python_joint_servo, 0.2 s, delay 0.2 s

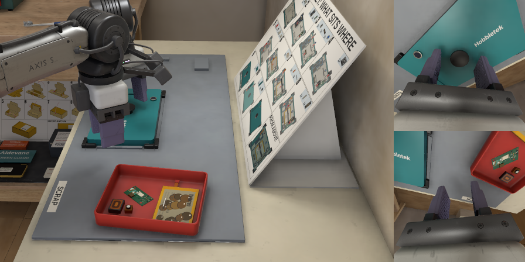R joints 90 17 -90 78 90 -91 23, 592 -47 89, 0 0 -100, 61 -79 0, 40. L joints 88 35 -93 97 84 -77 23, 568 134 52, 13 -10 -99, -64 -77 0, 60. Torso joints 283. Base. Camera 850 -690 518, -13 84 -53, 99 16 1
right.servo_j([1.571, 0.302, -1.567, 1.365, 1.571, -1.581, 0.402])
right.gripper.move(0.040)
left.servo_j([1.531, 0.610, -1.620, 1.687, 1.464, -1.350, 0.400])
left.gripper.move(0.060)
torso.move(0.283)
base.move(0.000, 0.000, 0.000)

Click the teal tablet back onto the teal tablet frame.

right.servo_j([1.617, 0.384, -1.537, 1.407, 1.606, -1.632, 0.364])
left.servo_j([1.594, 0.695, -1.620, 1.742, 1.534, -1.424, 0.573])
torso.move(0.277)
